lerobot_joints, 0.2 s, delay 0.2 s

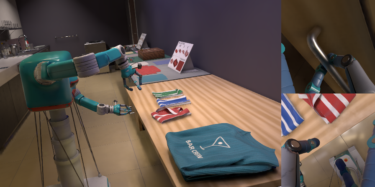R joints 82 70 -68 116 -99 78 58, 492 -247 995, 37 6 -93, -92 -13 -37, 43, tips 0 -28 123, 93 0 111, 0 28 123, -95 0 110. L joints 5 23 -45 90 -69 -42 -67, 481 202 694, 98 0 -20, 20 27 94, 0, tips 0 6 123, 94 0 110, 0 -2 123, -91 0 113. Torso joints 409. Base. Camera 323 -1601 1357, 13 95 -29, 98 -17 -11
{"right_j1.pos": 82.4, "right_j2.pos": 70.2, "right_j3.pos": -67.9, "right_j4.pos": 115.9, "right_j5.pos": -99.1, "right_j6.pos": 77.6, "right_j7.pos": 57.6, "right_grip.pos": 34, "right_thumb_x.pos": 0.0, "right_thumb_y.pos": -28.1, "right_thumb_z.pos": 123.3, "right_index_x.pos": 93.1, "right_index_y.pos": 0.0, "right_index_z.pos": 111.3, "right_middle_x.pos": 0.0, "right_middle_y.pos": 28.4, "right_middle_z.pos": 123.2, "right_ring_x.pos": -95.0, "right_ring_y.pos": 0.0, "right_ring_z.pos": 109.7, "left_j1.pos": 5.1, "left_j2.pos": 22.8, "left_j3.pos": -44.7, "left_j4.pos": 90.1, "left_j5.pos": -68.9, "left_j6.pos": -42.3, "left_j7.pos": -67.2, "left_grip.pos": 0, "left_thumb_x.pos": 0.0, "left_thumb_y.pos": 5.6, "left_thumb_z.pos": 123.1, "left_index_x.pos": 94.0, "left_index_y.pos": 0.0, "left_index_z.pos": 110.4, "left_middle_x.pos": 0.0, "left_middle_y.pos": -2.3, "left_middle_z.pos": 122.8, "left_ring_x.pos": -91.4, "left_ring_y.pos": 0.0, "left_ring_z.pos": 112.7, "t1.pos": 409.3, "forward.pos": 0.0, "left.pos": 0.0, "turn_left.pos": 0.0}

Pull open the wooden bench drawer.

{"right_j1.pos": 82.4, "right_j2.pos": 70.2, "right_j3.pos": -67.9, "right_j4.pos": 115.9, "right_j5.pos": -99.1, "right_j6.pos": 77.6, "right_j7.pos": 57.6, "right_grip.pos": 34, "right_thumb_x.pos": 0.0, "right_thumb_y.pos": -27.5, "right_thumb_z.pos": 123.3, "right_index_x.pos": 96.4, "right_index_y.pos": 0.0, "right_index_z.pos": 108.1, "right_middle_x.pos": 0.0, "right_middle_y.pos": 27.8, "right_middle_z.pos": 123.2, "right_ring_x.pos": -96.8, "right_ring_y.pos": 0.0, "right_ring_z.pos": 107.9, "left_j1.pos": 4.4, "left_j2.pos": 23.0, "left_j3.pos": -44.9, "left_j4.pos": 90.8, "left_j5.pos": -69.3, "left_j6.pos": -42.5, "left_j7.pos": -67.1, "left_grip.pos": 0, "left_thumb_x.pos": 0.0, "left_thumb_y.pos": 4.7, "left_thumb_z.pos": 121.5, "left_index_x.pos": 84.9, "left_index_y.pos": 0.0, "left_index_z.pos": 116.8, "left_middle_x.pos": 0.0, "left_middle_y.pos": 2.8, "left_middle_z.pos": 122.2, "left_ring_x.pos": -88.7, "left_ring_y.pos": 0.0, "left_ring_z.pos": 114.7, "t1.pos": 409.3, "forward.pos": 0.0, "left.pos": 0.0, "turn_left.pos": 0.0}
